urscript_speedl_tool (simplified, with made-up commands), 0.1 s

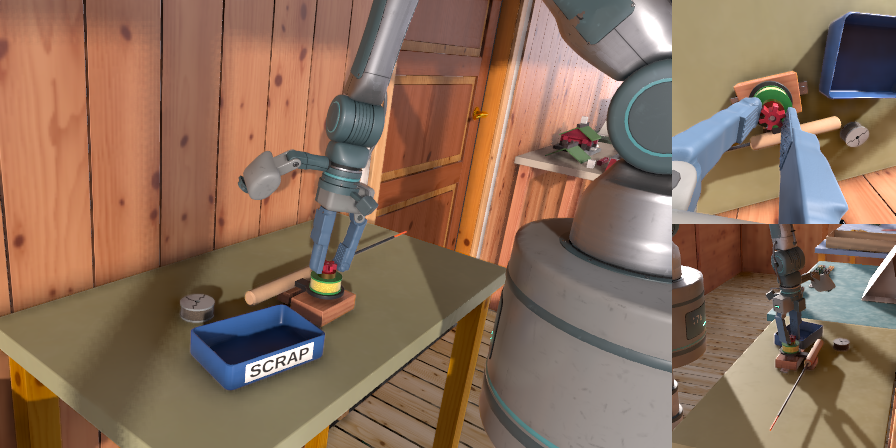R 13 375 882, -13 99 -6, -89 -14 -42, 29. Camera 466, 3 32 95, 99 -11 0

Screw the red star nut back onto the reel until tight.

speedl(in_tool([-0.022, -0.002, 0.000, 0.00, -0.17, 1.24]), a=5)
rq_move(255)
